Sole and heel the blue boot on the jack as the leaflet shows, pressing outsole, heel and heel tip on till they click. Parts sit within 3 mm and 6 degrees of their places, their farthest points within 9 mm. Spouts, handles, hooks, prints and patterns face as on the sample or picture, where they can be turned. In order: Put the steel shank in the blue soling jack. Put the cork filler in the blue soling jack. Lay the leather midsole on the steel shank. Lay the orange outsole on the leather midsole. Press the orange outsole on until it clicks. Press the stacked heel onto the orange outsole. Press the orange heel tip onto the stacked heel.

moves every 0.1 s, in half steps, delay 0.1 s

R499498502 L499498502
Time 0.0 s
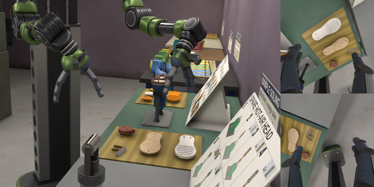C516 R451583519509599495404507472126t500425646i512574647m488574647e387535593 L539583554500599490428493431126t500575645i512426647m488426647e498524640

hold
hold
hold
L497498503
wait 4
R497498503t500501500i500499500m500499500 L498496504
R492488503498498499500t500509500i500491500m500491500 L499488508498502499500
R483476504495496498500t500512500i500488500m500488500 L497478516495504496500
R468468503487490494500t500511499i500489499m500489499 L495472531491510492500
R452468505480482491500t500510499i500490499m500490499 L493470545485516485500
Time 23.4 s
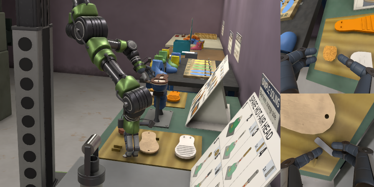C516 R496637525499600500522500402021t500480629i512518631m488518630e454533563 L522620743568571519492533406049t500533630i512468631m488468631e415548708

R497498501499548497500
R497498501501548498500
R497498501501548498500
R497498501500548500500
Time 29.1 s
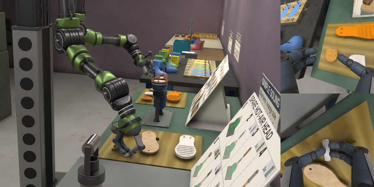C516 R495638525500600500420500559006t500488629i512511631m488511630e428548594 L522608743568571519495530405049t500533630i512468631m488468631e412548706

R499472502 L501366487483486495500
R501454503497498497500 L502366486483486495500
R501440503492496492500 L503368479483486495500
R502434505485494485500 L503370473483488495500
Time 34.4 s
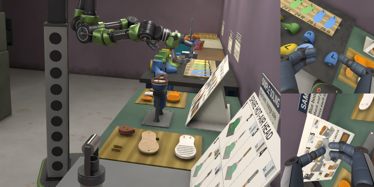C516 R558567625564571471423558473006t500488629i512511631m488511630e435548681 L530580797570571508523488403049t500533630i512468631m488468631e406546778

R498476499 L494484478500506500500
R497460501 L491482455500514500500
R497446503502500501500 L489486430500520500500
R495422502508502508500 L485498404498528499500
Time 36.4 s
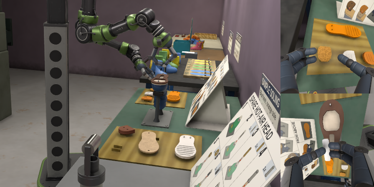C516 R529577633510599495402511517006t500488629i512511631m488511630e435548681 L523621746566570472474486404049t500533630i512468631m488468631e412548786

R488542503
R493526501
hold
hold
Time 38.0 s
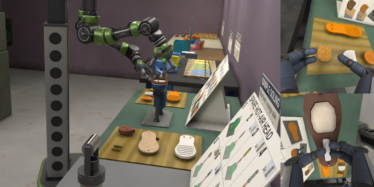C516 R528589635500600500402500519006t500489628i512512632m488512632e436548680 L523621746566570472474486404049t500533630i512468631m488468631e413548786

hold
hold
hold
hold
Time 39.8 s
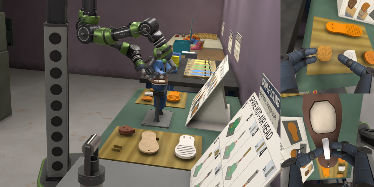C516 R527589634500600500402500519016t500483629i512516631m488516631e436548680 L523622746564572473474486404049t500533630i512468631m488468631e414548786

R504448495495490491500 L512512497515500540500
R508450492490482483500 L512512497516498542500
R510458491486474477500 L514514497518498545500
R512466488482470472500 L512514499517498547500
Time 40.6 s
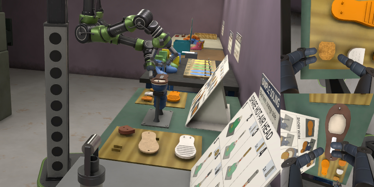C516 R531576631521597489402521495016t500483629i512516631m488516631e433548683 L526627746524596488480493402049t500533630i512468631m488468631e436548783

R519480482472470475500 L506516496515500535500
R517480481472470475500 L504518500510500526500
R516482483469470476500 L500524500
R518482484469472476500 L497526501
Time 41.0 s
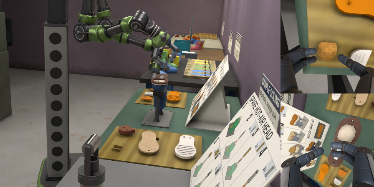C516 R535573628538590480409532474016t500483629i512516631m488516631e431547685 L527630745502600497481498402049t500533630i512468631m488468631e450545780

R518482484467472477500 L497524501
R519484482466476478500 L498516499
R518486484468478479500 L499508497
R518486484474482484500 L500502496t500495499i500505499m500505499
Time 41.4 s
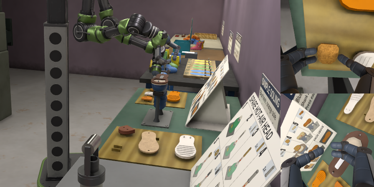C516 R539570625553580471420537453016t500483629i512516631m488516631e430547687 L527635745500600498481498402049t500533630i512468631m488468631e454544779

R515486485481488489500
R512488488488492493500 L498498499
Lt500499499i500501499m500501499
Lt500496499i500502499m500503499
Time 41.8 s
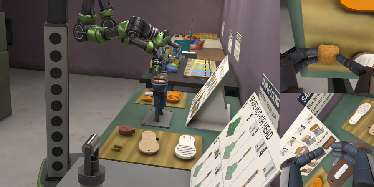C516 R542568622561572466427536442016t500483629i512516631m488516631e431547687 L528635745500600498481498402041t500529630i512472631m488472631e454544779

Lt500494498i500504499m500504499
hold
hold
hold
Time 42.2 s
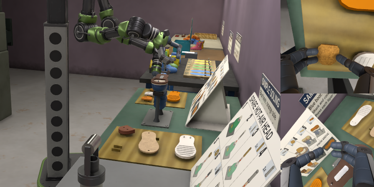C516 R543567622562571466428536441016t500483629i512516631m488516631e431547687 L527635745500600498481498402040t500529629i512472631m488471631e454544779

hold
R498500504
hold
hold
R497498501
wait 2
L498488499
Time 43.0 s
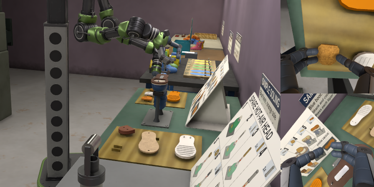C516 R543567622562571466428536441016t500483629i512516631m488516631e431547687 L527635745500600498481498402040t500529629i512472631m488471631e454544779

L498478499
L497466501501502498500
L497460501498504495500
L497460503495510487500
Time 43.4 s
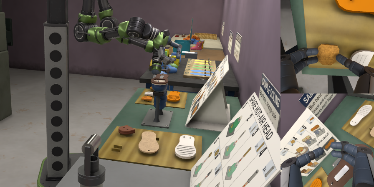C516 R543567622562571466428536441016t500483629i512516631m488516631e431547687 L527631745500600498481498402040t500529629i512472631m488471631e452544780

L495468502493518477500
L495474502491524470500
L493480501491526466500
L492484503492528464500
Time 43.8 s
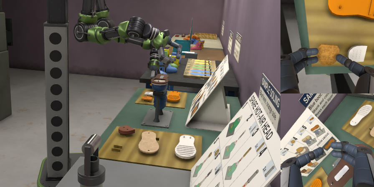C516 R543567622562571466428536441016t500483629i512516631m488516631e431547687 L527626745513599493471497404040t500529629i512472631m488471631e445546781

L492486503495528463500
L495486502495528461500
L495484502497528462500
L493484501497528462500
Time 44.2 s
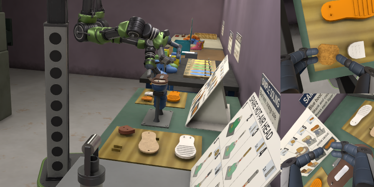C516 R543567622562571466428536441016t500483629i512516631m488516631e431547687 L527624745532594486455502411040t500529629i512472631m488471631e436548783

L493484501501528463500
L493484501502528461500
L495484502506528461500
L493484501508528462500
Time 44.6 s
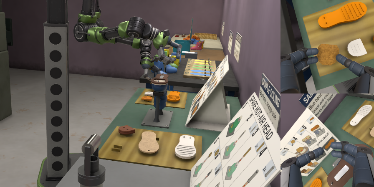C516 R543567622562571466428536441016t500483629i512516631m488516631e431547687 L527621745549585479443513419040t500529629i512472631m488471631e428549785

L495484502510530463500
L495482502513530466500
L495480502517532470500
L496478500522532475500
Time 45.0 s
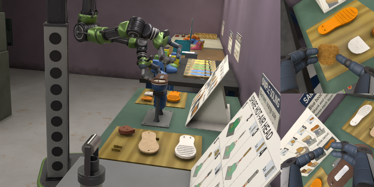C516 R543567622562571466428536441016t500483629i512516631m488516631e431547687 L526618745561575474434530431040t500529629i512472631m488471631e422549786

L494478499527532479500
L494476499529532484500
L494476499531532485500
L496476500532534488500
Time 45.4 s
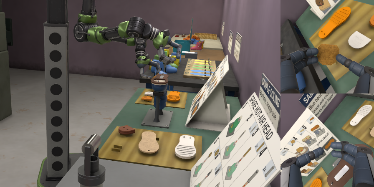C516 R543567622562571466428536441016t500483629i512516631m488516631e431547687 L526614745565571473428548450040t500529629i512472631m488471631e420548786

L496476500532534488500
L495476502532534492500
L496474500532534492500
L496474500533532495500
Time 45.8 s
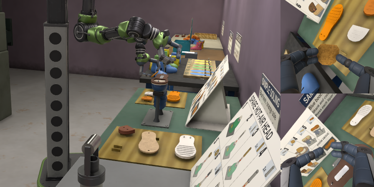C516 R543567622562571466428536441016t500483629i512516631m488516631e431547687 L525610745565572473424560475040t500529629i512472631m488471631e420548787

L496476500532534497500
L496476500532534497500
L496476500533534495500
L496476500532534492500
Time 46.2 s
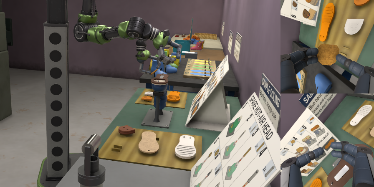C516 R543567622562571466428536441016t500483629i512516631m488516631e431547687 L525606745561575474423564502040t500529629i512472631m488471631e422549786

L495476502531534489500
L493476501528536486500
L493476501527534483500
L491476500523532482500
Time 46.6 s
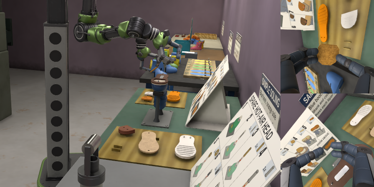C516 R543567622562571466428536441016t500483629i512516631m488516631e431547687 L524603745561575475431566528040t500529629i512472631m488471631e423549786

L493476501521526481500
L493476501515520485500
L493478501509514489500
L496484500505508493500
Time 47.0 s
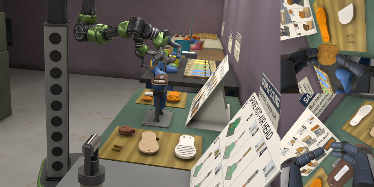C516 R543567622562571466428536441016t500483629i512516631m488516631e431547687 L523599745564572474443568546040t500529629i512472631m488471631e419548788

hold
hold
hold
B500500499
B501496491
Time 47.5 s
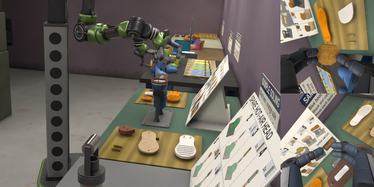C516 R543567622562571466428536441016t500483629i512516631m488516631e431547687 L523597745565571473445568548040t500529629i512472631m488471631e418548788

B503490475
B506483458
B507478444
B508473435
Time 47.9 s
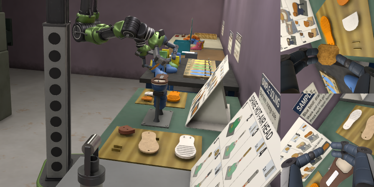C516 R535567608559570461423536447016t500483629i512516631m488516631e430547682 L526597732563571468450569552040t500529629i512472631m488471631e424548785

B508472431
B508473434
B507477442
B505482454
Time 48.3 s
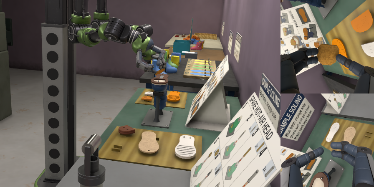C516 R515568574551571451414536463016t500483629i512516631m488516631e426547669 L530597698555571457460568561040t500529629i512472631m488471631e439548771

L497498507498500499500 B503488470
hold
hold
hold
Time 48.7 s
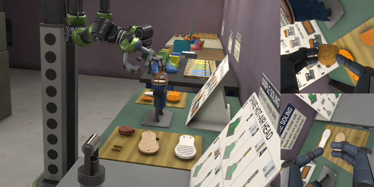C516 R505568564547571447412536470016t500483629i512516631m488516631e422547663 L529597686552571453465569564040t500529629i512472631m488471631e445548763

hold
hold
hold
hold
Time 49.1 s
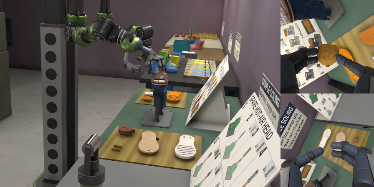C516 R506567565547571447412536469016t500483629i512516631m488516631e423547664 L529597687552571452465569564040t500529629i512472631m488471631e445548764

hold
hold
hold
Rt500497503i500503503m500503503
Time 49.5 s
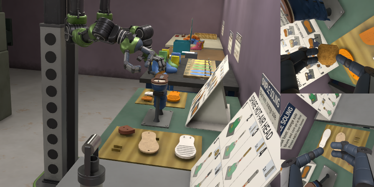C516 R505567564547571447412536469016t500483629i512516631m488516631e423547663 L529597687552571452465569564040t500529629i512472631m488471631e445548764

Rt500483513i500516512m500516512
Rt500462518i500537517m500537517
Rt500451512i500549512m500549512
Ri500536504m500536504
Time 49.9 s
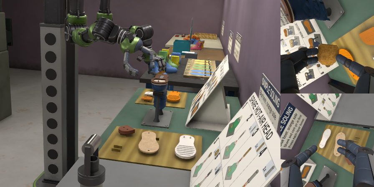C516 R505567564547571447412536469069t500456646i512542647m488542647e423547663 L529597687552571452465569564040t500529629i512472631m488471631e445548764

hold
Rt500490498i500510498m500510498
hold
Rt500497499i500503499m500502499
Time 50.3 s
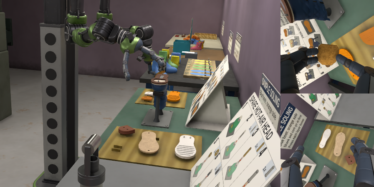C516 R505567564547571447412536469126t500427646i512571647m488572647e423547663 L529597687552571452465569564040t500529629i512472631m488471631e445548764

R498506499t500510500i500490500m500490500 L497492501
R500516496t500512500i500489500m500488500 L497482501
R503536488498502499500t500511499i500490499m500489499 L497468501
R507558479t500510499i500490499m500490499 L498456499
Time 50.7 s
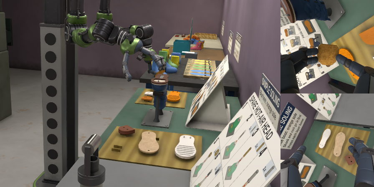C516 R506569564547571447412536469110t500436646i512563647m488562647e423547663 L529596687552571452465569564040t500529629i512472631m488471631e445548764

R508582471498504499500t500511500i500489500m500489500 L500440496505506498500
R511602465496504498500t500505500i500499500m500499500 L500428491515516496500
R509616465496504498500t500505500i500497500m500496500 L499422487521524492500
R511622465497504497500i500496500m500496500 L498428484526530490500
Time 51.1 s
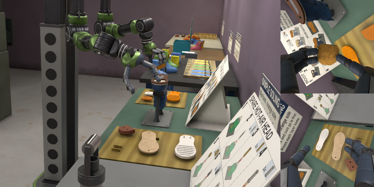C516 R507583559546569445411536471092t500446646i512555647m488554647e424548661 L529586686551572453469566568040t500529629i512472631m488471631e447548762

R507624468497504497500t500504500m500495500 L498436480525534487500
R508624473497504497500t500501500i500499500m500499500 L498442475526536485500
R504618480t500504500i500498500m500497500 L496448470523538482500
R502606486496502498500t500502500i500497500m500498500 L495454467521538481500
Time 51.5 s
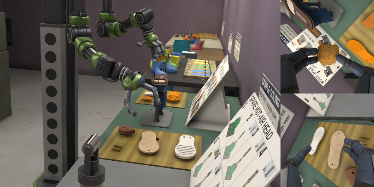C516 R509604553547568443412537472085t500449646i512551647m488550647e428548654 L529575682547575454489557582040t500529629i512472631m488471631e451549758

R500582491t500503500m500497500 L495460463518538479500
R499560497t500499500m500499500 L496464459515538476500
R498534499t500499500m500501500 L495470456513538475500
R499516502t500499500m500501500 L496474455513538475500
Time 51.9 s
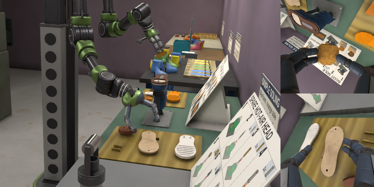C516 R510618552546567442412537472080t500451646i512548647m488548647e431549648 L528569676546575452514547587040t500529629i512472631m488471631e454548754

L495480452513538475500
L496484450514538473500
L494490449514538473500
L495494447515538476500
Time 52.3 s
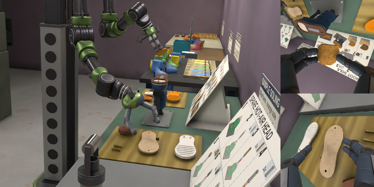C516 R510619552546567442411537472081t500450646i512548647m488548647e432549647 L528565667546572448539536584040t500529629i512472631m488471631e455548752

L495496447517536477500
L495500447517536477500
L495502447517538477500
L495506447519538478500
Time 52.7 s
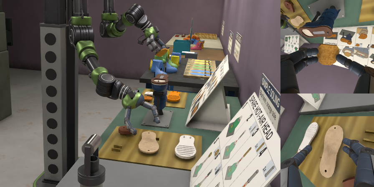C516 R510619552546567442411537472081t500450646i512548647m488548647e432549647 L527565658544571445561522576040t500529629i512472631m488471631e455548749

L495508446520538478500
L495508447521536481500
L496510450526536485500
L497510451528534490500
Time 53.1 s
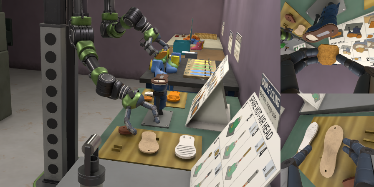C516 R510619552546567442411537472081t500450646i512548647m488548647e432549647 L527567649540573444578505563040t500529629i512472631m488471631e456548745

L499512454531534494500
L498512455532532497500
L496514459533532499500
L498512460535532500500
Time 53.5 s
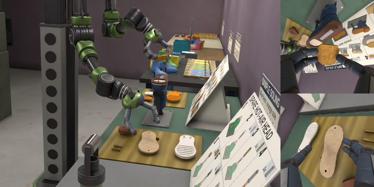C516 R510619552546567442411537472081t500450646i512548647m488548647e432549647 L526569640533581451588492546040t500529629i512472631m488471631e459546738

L497514462536532503500
L497514462535530504500
L497514462534530506500
L498514464534530508500
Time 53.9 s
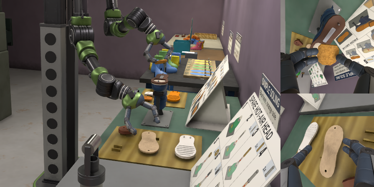C516 R510619552546567442411537472081t500450646i512548647m488548647e432549647 L526572634524590464595486527040t500529629i512472631m488471631e463543728

L498514464535530509500
L497516466535530511500
L498520464535530511500
L498522464534532513500
